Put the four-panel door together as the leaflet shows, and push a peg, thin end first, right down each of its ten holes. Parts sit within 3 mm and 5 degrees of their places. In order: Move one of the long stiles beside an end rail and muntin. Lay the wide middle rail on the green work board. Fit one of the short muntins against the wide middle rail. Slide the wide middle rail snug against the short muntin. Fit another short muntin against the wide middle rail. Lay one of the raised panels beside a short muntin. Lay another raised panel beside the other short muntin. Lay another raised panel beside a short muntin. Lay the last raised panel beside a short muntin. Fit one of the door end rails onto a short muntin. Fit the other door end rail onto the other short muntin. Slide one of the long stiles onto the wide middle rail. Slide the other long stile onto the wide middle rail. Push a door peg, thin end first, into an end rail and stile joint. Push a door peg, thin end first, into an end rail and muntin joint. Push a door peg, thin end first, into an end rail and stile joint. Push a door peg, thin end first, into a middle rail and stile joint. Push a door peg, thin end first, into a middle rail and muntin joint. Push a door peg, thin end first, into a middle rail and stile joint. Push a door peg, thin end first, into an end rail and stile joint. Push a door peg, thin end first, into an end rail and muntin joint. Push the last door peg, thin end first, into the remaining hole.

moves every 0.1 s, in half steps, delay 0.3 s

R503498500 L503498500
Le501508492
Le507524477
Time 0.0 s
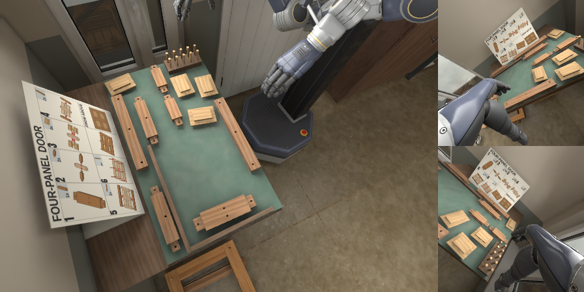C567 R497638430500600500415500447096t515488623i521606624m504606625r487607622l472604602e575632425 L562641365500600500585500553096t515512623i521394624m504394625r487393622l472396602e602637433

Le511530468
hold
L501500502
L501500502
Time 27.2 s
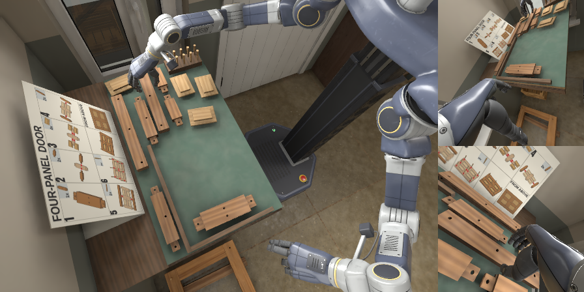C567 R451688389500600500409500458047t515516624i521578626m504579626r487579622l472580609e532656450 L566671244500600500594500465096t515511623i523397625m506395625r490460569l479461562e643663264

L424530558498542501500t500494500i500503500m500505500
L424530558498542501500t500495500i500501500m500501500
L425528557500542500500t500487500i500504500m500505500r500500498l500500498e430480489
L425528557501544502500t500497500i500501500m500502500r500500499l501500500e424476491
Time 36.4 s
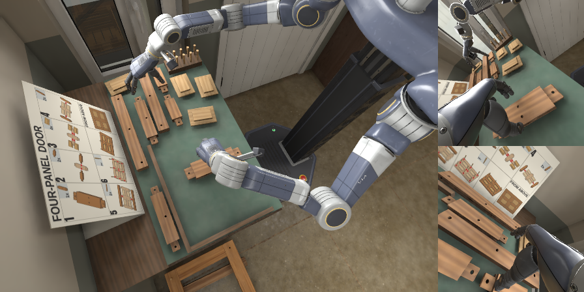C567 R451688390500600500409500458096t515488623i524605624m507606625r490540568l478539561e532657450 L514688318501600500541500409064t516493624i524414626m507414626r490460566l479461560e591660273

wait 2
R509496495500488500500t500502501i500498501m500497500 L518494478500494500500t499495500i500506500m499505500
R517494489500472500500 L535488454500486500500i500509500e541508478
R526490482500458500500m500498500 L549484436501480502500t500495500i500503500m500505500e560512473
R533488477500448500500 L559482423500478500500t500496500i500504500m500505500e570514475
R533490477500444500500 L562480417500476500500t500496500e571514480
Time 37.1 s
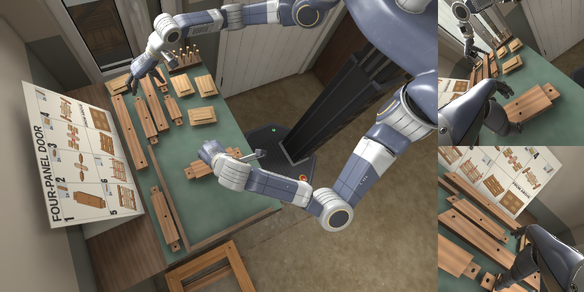C567 R452688389500600500412500452096t515488623i524605625m506605625r490540567l478539560e532657450 L516687315501600500545500410059t515491624i524417626m506416626r490460566l479461560e593660272

R531492478500442500500 L560480419500474500500t500499500i500502499m500501499
R531494478500444500500 L559480417499474498500t500493499i499504499m500504499r500500499l500500499
R529496479498450501500e487488490 L559480417499476498500t500499500i500501500m500502500r500499500l500499500
R528498480498454501500e487488490 L559480417500476500500t500494500i500503500m500504500r500500499l500500499
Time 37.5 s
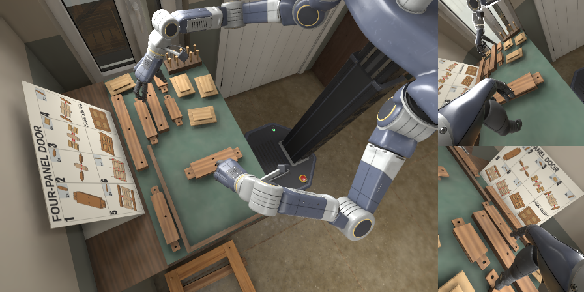C567 R457686385500600500433500425096t515490624i524603625m506604625r490540567l478539560e532655451 L527684300500600500558501418049t515486624i524422626m506422626r490460566l479461560e609663267

R528500483500454500500 L562480417500476500500t500502500i500498500m500499500r500500501l500500501
R528502480502450499500 L560480419499474498500m500498500
R531502478500446500500 L560480419499474498500i500498500e549494494
R529504479500448500500 L559480417500476500500t500501500e545490492
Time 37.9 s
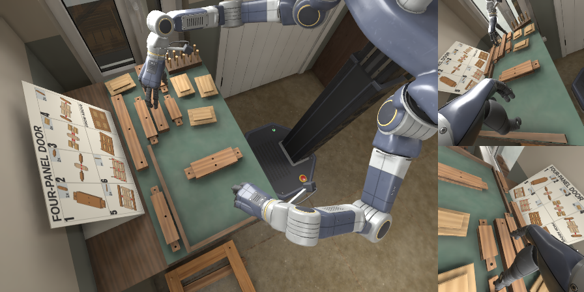C567 R464686379499600500472500404096t515490624i524602625m506604625r490540567l478539560e530653450 L541679279499600500574501433041t515481624i524425625m506425625r490460565l478461559e623666265

R526504482500454500500 L559480417500476500500e542490495
R525506483500458500500 L559480420499476498500
R524510486500460500500 L557480424499476498500
R520512489500468500500 L544484439500482500500
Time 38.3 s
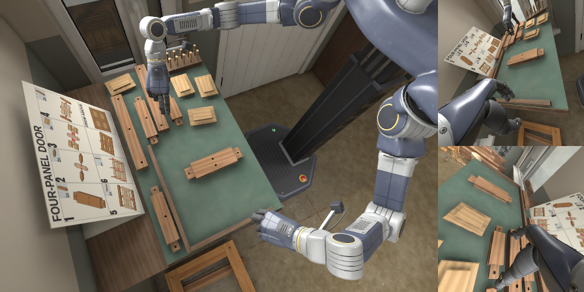C567 R470686375500600500507500400096t515490624i524602625m506604625r490540567l478539560e525651445 L552675263499600500585501447046t515484624i524423625m506423625r490460566l478461560e635666265

R514514492500476500500 L530490461500488500500
R508510497 L516494482
R503504500502496499500 L505496496499498498500
L501498502
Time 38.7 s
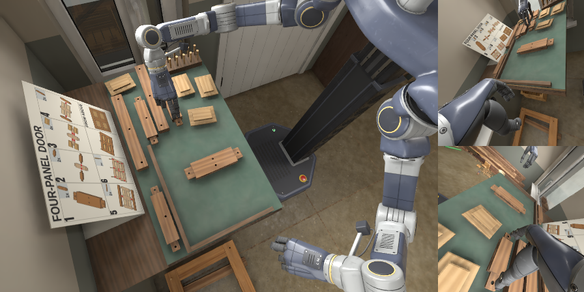C567 R474688371499600500536500407096t515490624i524602625m506604625r490540567l478539560e522649439 L564671246499600500593501462046t515484624i524423625m506423625r490460566l478461560e642664264

hold
R503500500
hold
hold
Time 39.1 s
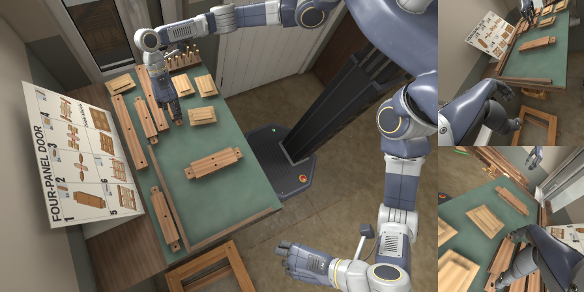C567 R475690371500600500542500409096t515490624i524602625m506604625r490540567l478539560e522649437 L566671243500600500594500465046t515484624i524423625m506423625r490460566l478461560e643663264

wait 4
L500498503
hold
hold
hold
R500508503
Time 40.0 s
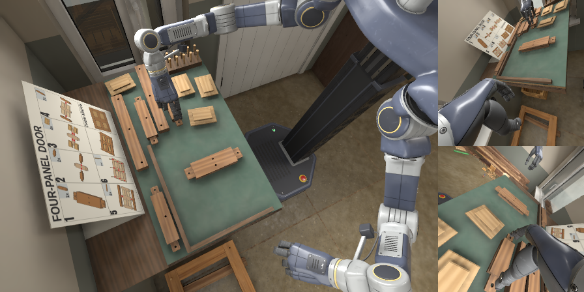C567 R475690371500600501542500409096t515490624i524602625m506604625r490540567l478539560e522649437 L566671244500600500594500465046t515484624i524423625m506423625r490460566l478461560e643663264

R500520503
R501524502
R501518502
R501510502498500501500
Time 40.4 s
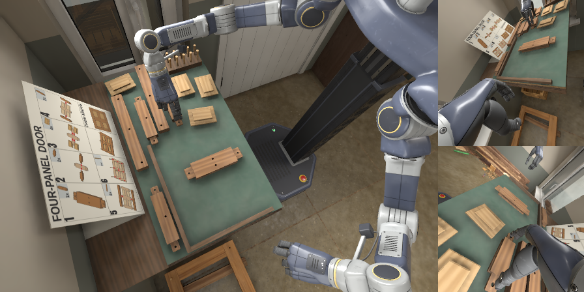C567 R475692371500600500542500409096t515490624i524602625m506604625r490540567l478539560e522649437 L566671244500600500594500465046t515484624i524423625m506423625r490460566l478461560e643663264

hold
hold
hold
Rt500506501i500497500m500494500
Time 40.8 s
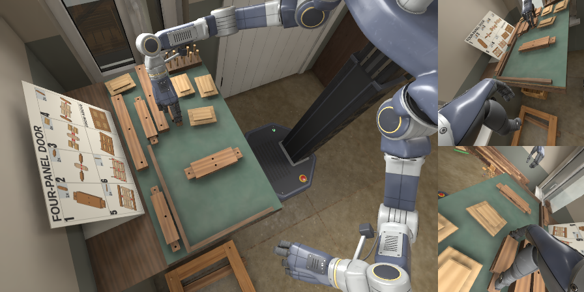C567 R475695371500600499542500409096t515489624i524602625m507604625r490540567l478539560e523651437 L566671244500600500594500465046t515484624i524423625m506423625r490460566l478461560e643663264

Ri500497500
Rt500506501
R502502503i500505499m500494501
Rt500498500m500494500
hold
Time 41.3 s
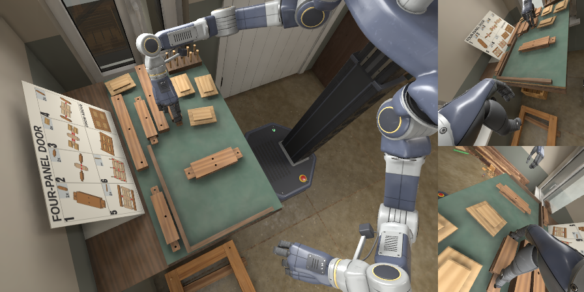C567 R475695370500600499542499409091t515493624i524598627m507601625r490540567l478539560e523651437 L566671244500600500594500465046t515484624i524423625m506423625r490460566l478461560e643663264

Rm500494501
Rt500501500m500498501
Rt500506501i500499500m500496501r500501498l501500498
Rt500509502i500498500m500495500r500500497
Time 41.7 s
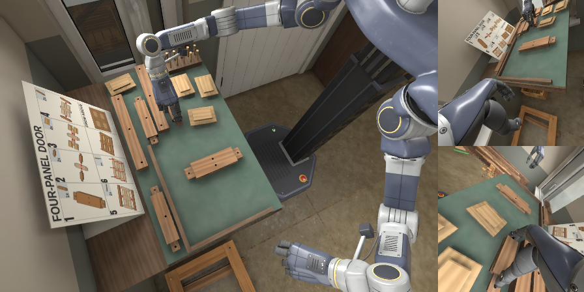C567 R475695371500600499542499409092t515492624i524601626m507598624r490540567l478539560e523651437 L566671244500600500594500465046t515484624i524423625m506423625r490460566l478461560e643663264

R501490504r500500497l501500497e494488502
R501470502t500507502i500501500m500493501r500500497e491480505
R513456482r500500497l501500497
R534458453t500508501r500500497
